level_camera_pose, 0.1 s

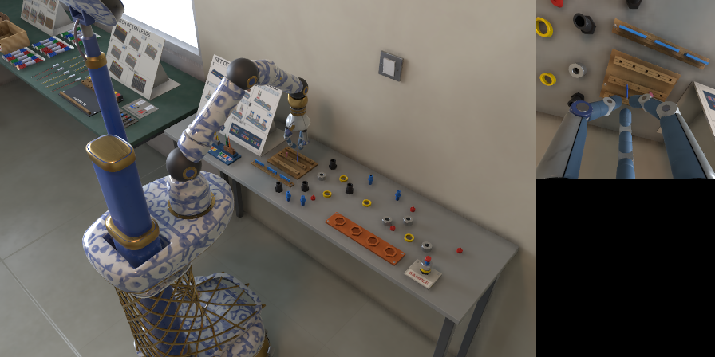R 64 1207 1579, 0 100 -1, -58 1 82, 13, tips 0 -15 146, 12 7 147, -12 7 147. Base. Camera 2099, -3 66 75, 100 4 0
R516802645500600499442501582013t500500500i500500500m500500500 B500500500

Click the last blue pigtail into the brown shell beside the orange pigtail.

R516803645500600499442501582013
